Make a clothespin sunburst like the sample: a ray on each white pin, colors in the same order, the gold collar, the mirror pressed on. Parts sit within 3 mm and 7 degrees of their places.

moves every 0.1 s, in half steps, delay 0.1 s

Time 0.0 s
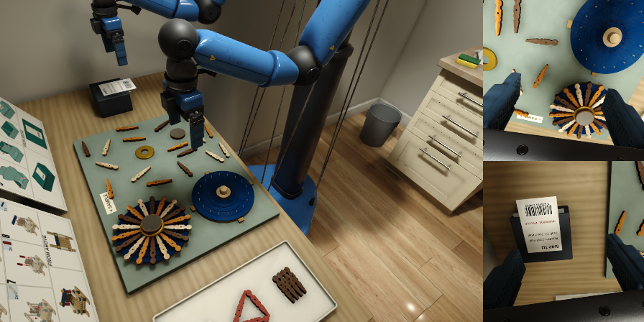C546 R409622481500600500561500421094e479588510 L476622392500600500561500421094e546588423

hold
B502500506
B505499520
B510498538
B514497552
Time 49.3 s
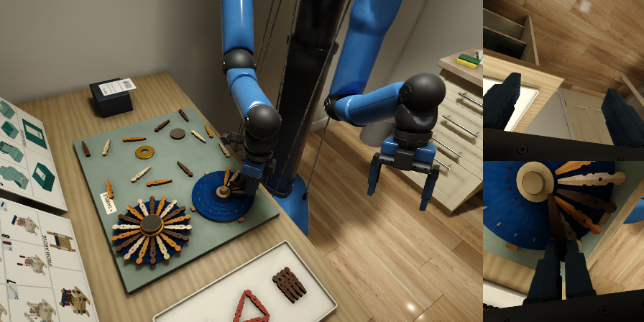C546 R521658378500600501533499594011e507609457 L597626352506591460579471445094e585623437

R505520488
R500512497
R499506502500500500500
R499504502
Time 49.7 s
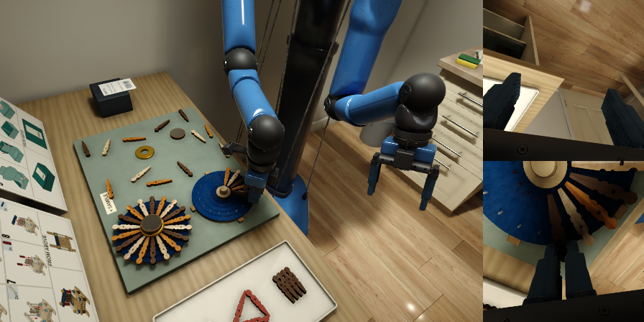C546 R522662375500600500530500595011e509607454 L597626352506591460579471445094e585623437

R500504500
hold
hold
hold
R500502500
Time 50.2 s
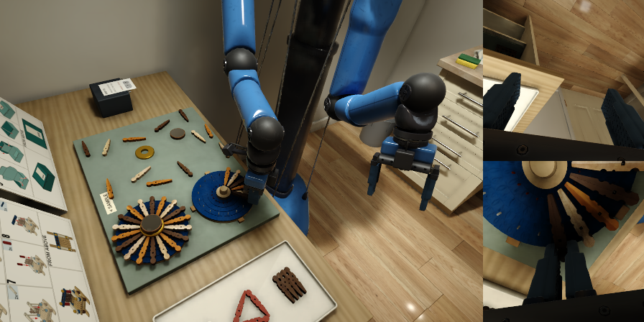C546 R522663375500600500530500595011e509607454 L597626352506591460579471445094e585623437

R500506500
R500508500
R500508500
R502512501
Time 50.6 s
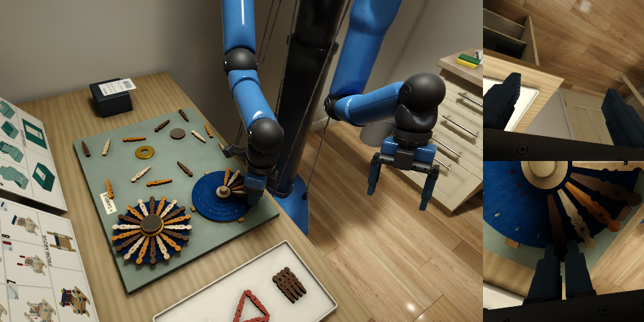C546 R522664375500600500530500595011e509607454 L597626352506591460579471445094e585623437

R502514501
R500508500
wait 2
R500500500500500500510
R500500500500500500505
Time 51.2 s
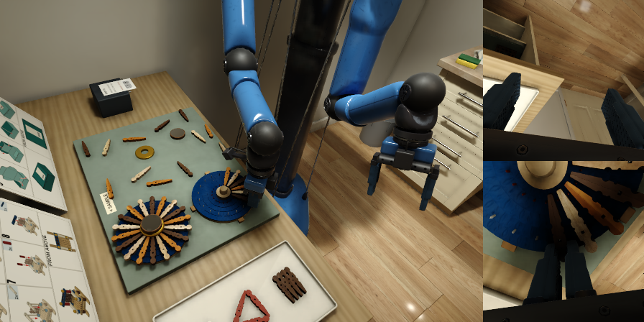C546 R523666375500600500530500595011e509607454 L597626352506591460579471445094e585623437

hold
hold
hold
hold
R500492500
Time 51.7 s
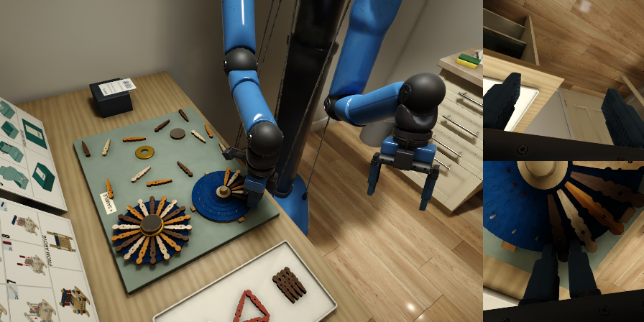C546 R523666375500600500530500595016e509607454 L597626352506591460579471445094e585623437

R500478500
R490474518500502500500
R474480551500504500500
R461490579500510500507
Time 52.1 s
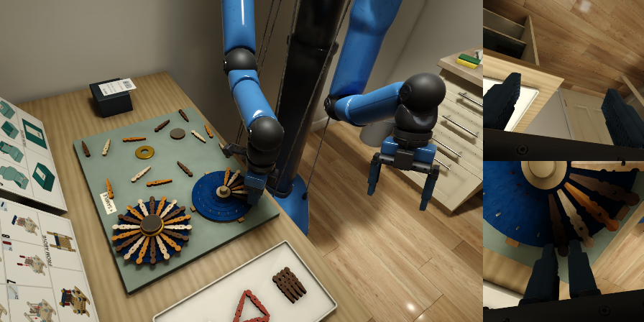C546 R522662377500600500531500595016e508608456 L597626352506591460579471445094e585623437

R455496593500520500500
R453498598500528500500
R450500599500532500500
R451502597503536500500
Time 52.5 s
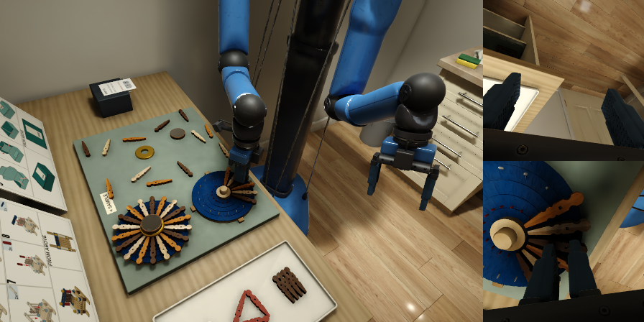C546 R512661396500600499544501590016e503618474 L597626353505591460579471445094e585623437

R451502597503538500500
R450500599502538501500
R450500599502536501500
R453502596500536500500
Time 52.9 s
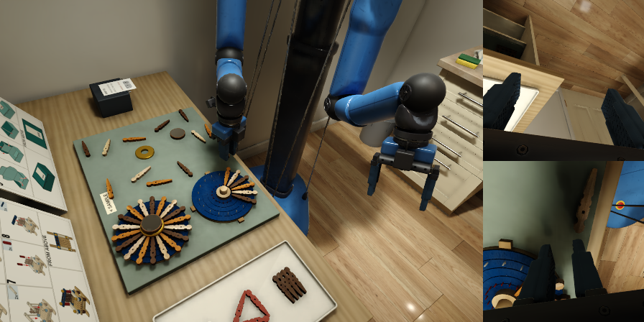C546 R502661417500600499567500574023e500623495 L597626352505591460579471445094e585623437

R454502594500538500500
R460506584502536501500
R468512567502530501500
R477516543502524501500
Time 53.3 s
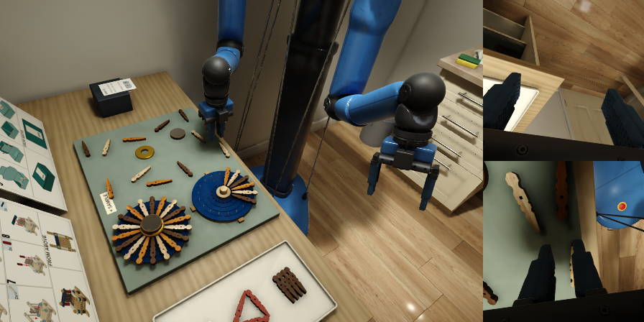C546 R492661438500600499585500553023e501623515 L597626353505591460579471445094e585623437

R487518523500516500500
R494514511500508500500
hold
hold
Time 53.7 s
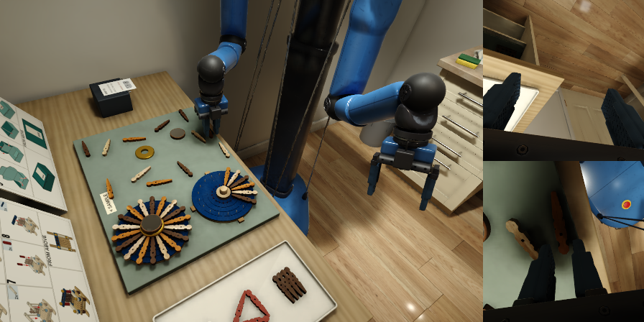C546 R488665444500600499591500541023e503621522 L597626352506591460579471445094e585623437

hold
R500508500500502500500
R503518500
R503518500
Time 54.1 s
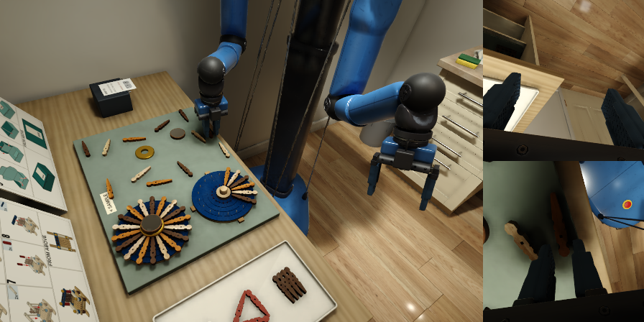C546 R488666444500600500591500540023e503621522 L597626352506591460579471445094e585623437

R500512500
hold
hold
R500500500500500500477
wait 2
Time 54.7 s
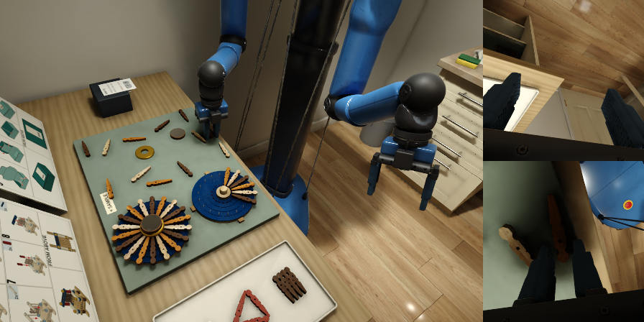C546 R488669444500600500591500540023e503621522 L597626352506591460579471445094e585623437

hold
hold
hold
R500496500
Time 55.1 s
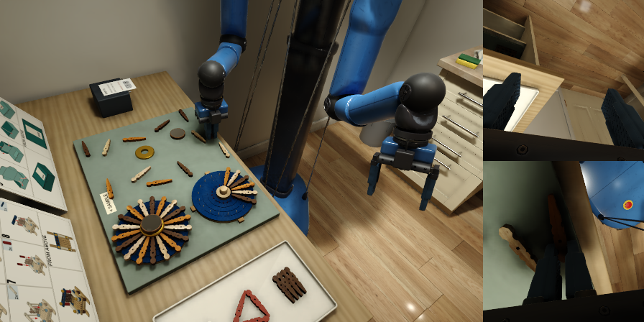C546 R488669444500600500591500540011e503621522 L597626352506591460579471445094e585623437

R501486498
R502472494
R509456476500498500500
R520446454500496500500
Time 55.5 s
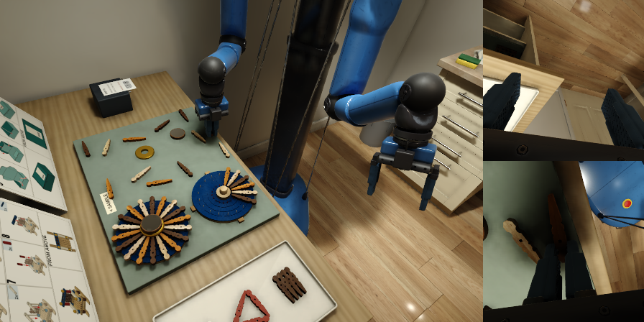C546 R489664443500600499591500541011e502622521 L597626353506591460579471445094e585623437

R530460429500492500500
R535484410501486498500
R539494402501484498500
R539492402500482500500
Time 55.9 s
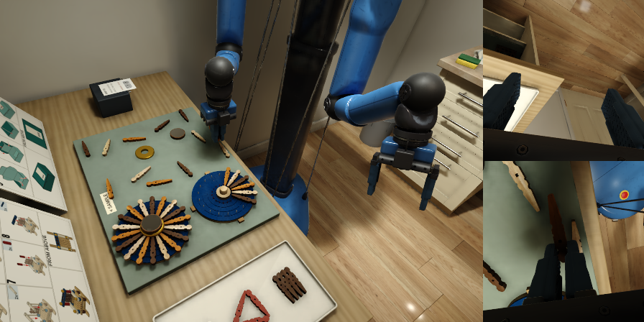C546 R496658426500600500588500548011e499623505 L597626352506591460579471445094e585623437

R539490405500482500500
R539490405498482499500
R540494404498480499500
R540498404498480499500
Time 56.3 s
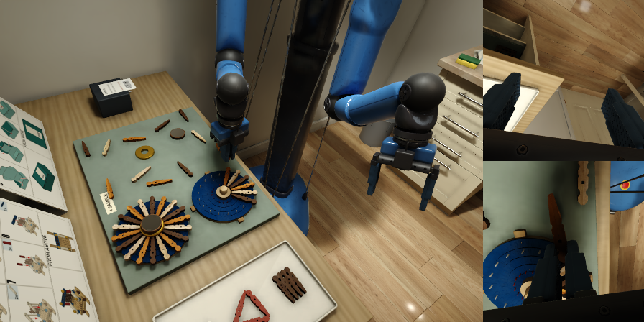C546 R504656405500600501580500560011e500620483 L597626352506591460579471445094e585623437

R539500402497482500500
R539500402497482500500
R538500407500482500500
R535502413500482500500
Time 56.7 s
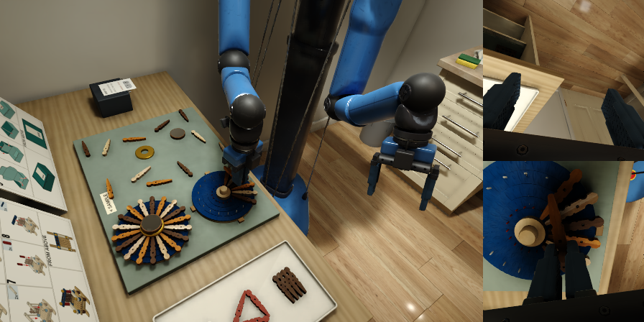C546 R513656383500600501571500571011e504613464 L597626352506591460579471445094e585623437

R527512429497484500500
R519524451497486500500
R510526475498490499500
R502522491
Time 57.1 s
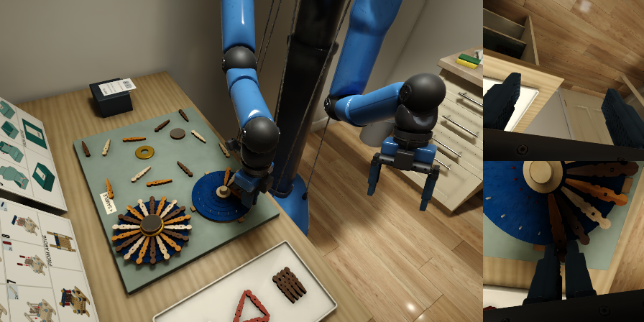C546 R519659369499600501562500579011e508603449 L597626352506591460579471445094e585623437

R498514499
hold
R500504500
R500504500
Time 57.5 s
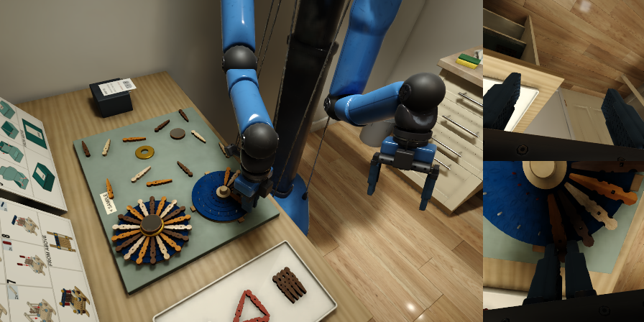C546 R519662369500600500561500579011e508602448 L597626352506591460579471445094e585623437

hold
hold
hold
R500502500
R500506500
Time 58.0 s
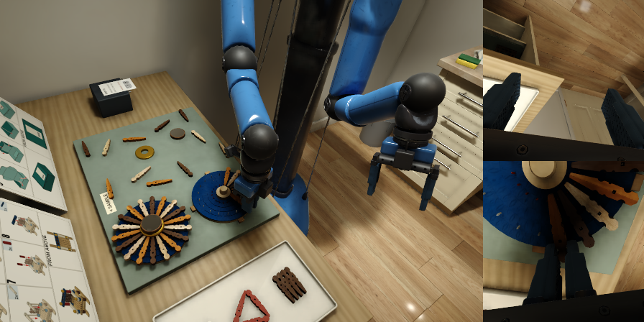C546 R519662369500600500561500579011e508602448 L597626352506591460579471445094e585623437

R500508500
R499508502
R499510502
R500512500
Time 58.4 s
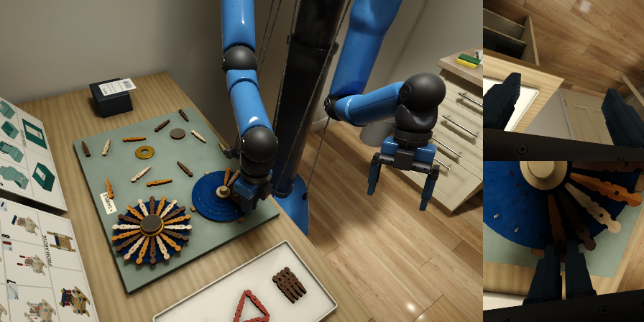C546 R519664369500600500561500579011e508602448 L597626352506591460579471445094e585623437

R500508500
hold
hold
hold
R500500500500498500510
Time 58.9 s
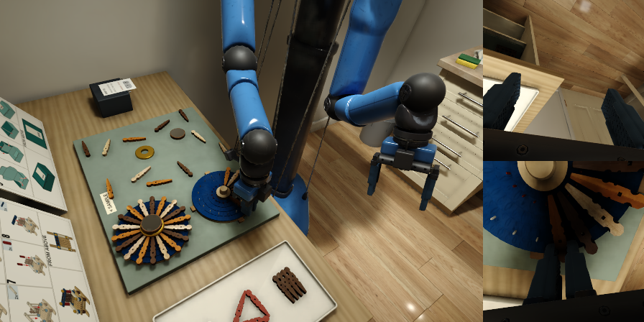C546 R519666369500600500561500579011e508602448 L597626352506591460579471445094e585623437

R500500500500498500505
R500500500500500500500
hold
hold
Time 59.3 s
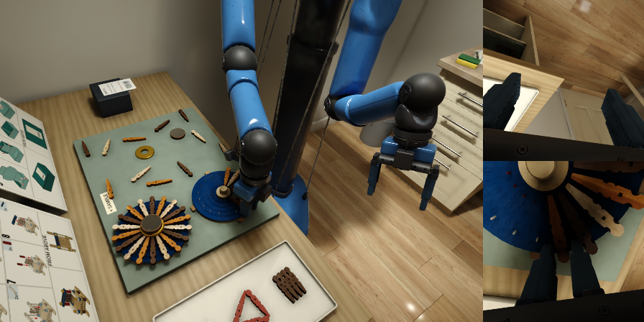C546 R519666369500600500561500579016e508602448 L597626352506591460579471445094e585623437

hold
R500490500
R500476500
R495474522500502500500
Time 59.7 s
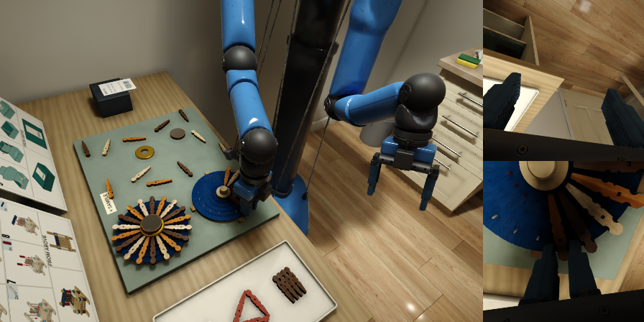C546 R519664369500600500561500579016e508602448 L597626352506591460579471445094e585623437

R483482559500506500500
R473492589500510500507
R469496604500516500500
R468500608500522500500
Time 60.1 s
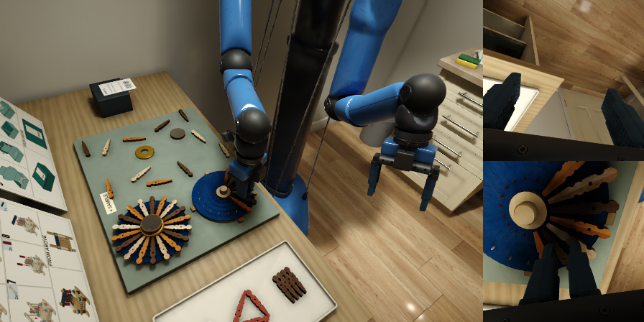C546 R515661383500600500565500576016e505610459 L597626352505591460579471445094e585623437

R470502610502526501500
R469504607503526500500
R469506604501526498500
R472510594500524500500
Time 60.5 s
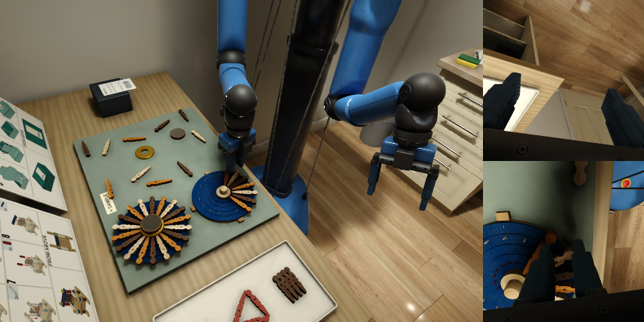C546 R508661406500600499578500562023e502620481 L597626352505591460579471445094e585623437

R479512576502524501500
R485514553502520501500
R490514531502514501500
R496512515503508500500
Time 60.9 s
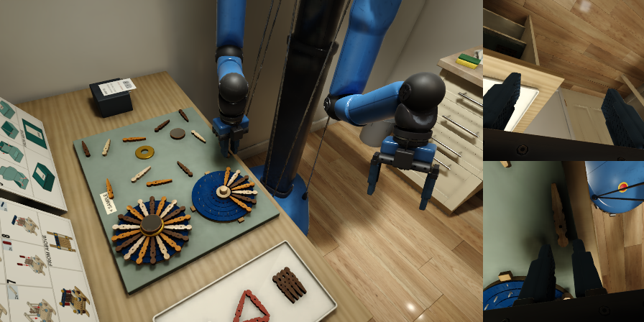C546 R504664421500600499587500549023e500623498 L597626353506591460579471445094e585623437

hold
R500500500500500500500
hold
hold
R500510500
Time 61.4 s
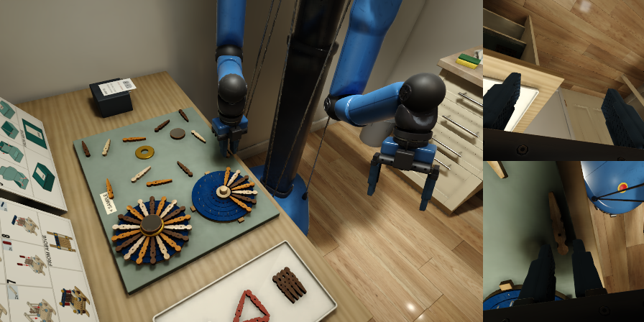C546 R503665422500600500589500547023e500623500 L597626352506591460579471445094e585623437

R498518499
R498516499
R500512500
hold
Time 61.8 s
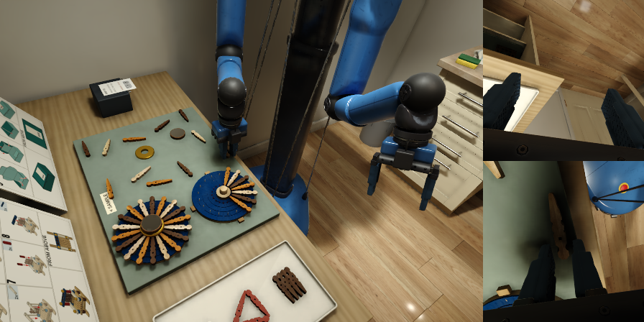C546 R503668422500600500588500547023e500623500 L597626352506591460579471445094e585623437

hold
R500500500500500500477
R500500500
hold
hold
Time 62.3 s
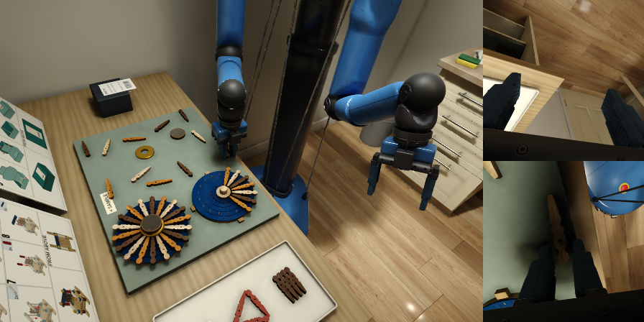C546 R503669422500600500588500547023e500623501 L597626352506591460579471445094e585623437

hold
hold
R500496500
R500486500
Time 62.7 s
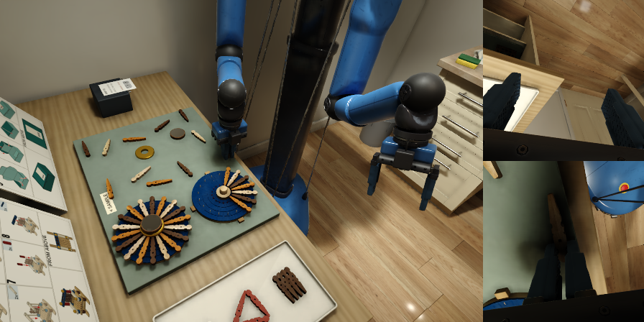C546 R503669422500600500588500547011e500623500 L597626352506591460579471445094e585623437

R501472496
R504454473
R510444446500498500500
R515456422
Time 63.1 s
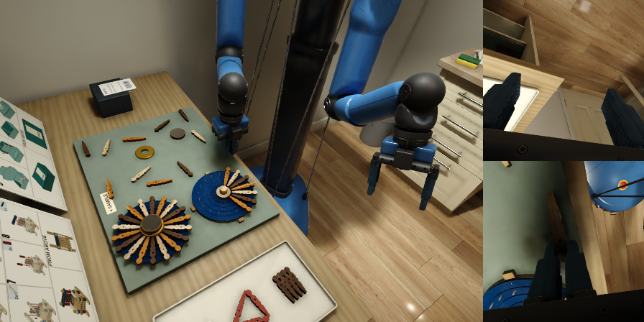C546 R504661418500600500588500547011e500623497 L597626353506591460579471445094e585623437

R516474405500496500500
R517488397
R518496396498496499500
R518498396498496499500
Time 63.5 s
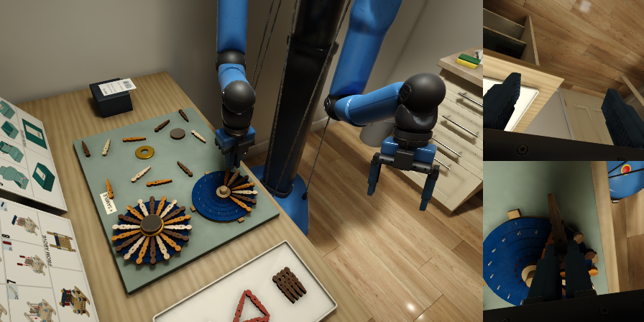C546 R508656397500600501587500549011e502618476 L597626352506591460579471445094e585623437

R518498396499496502500
R518498399499496502500
R516502405498496499500
R513514425
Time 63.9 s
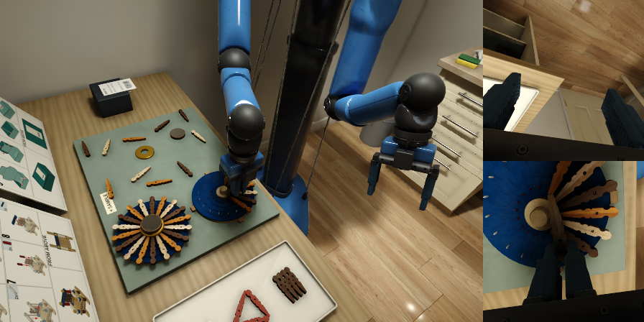C546 R511656374500600501586500552011e504608455 L597626352506591460579471445094e585623437

R510526446497498500500
R506526471497496500500
R500520490
R500514500
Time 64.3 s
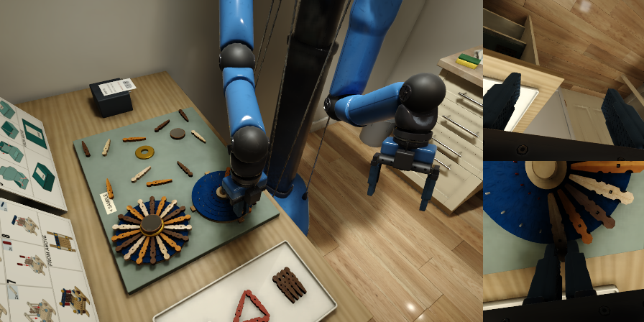C546 R513660363500600500584500554011e506598443 L597626352506591460579471445094e585623437

R500510500
hold
R500502500
hold
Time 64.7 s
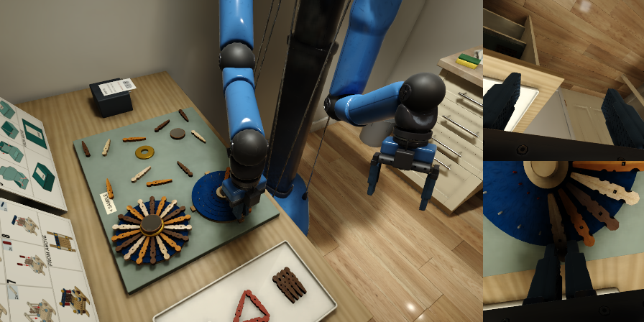C546 R513662363500600500584500554011e506598443 L597626352506591460579471445094e585623437

hold
hold
R502502501
R502506501500502500500
R500508500
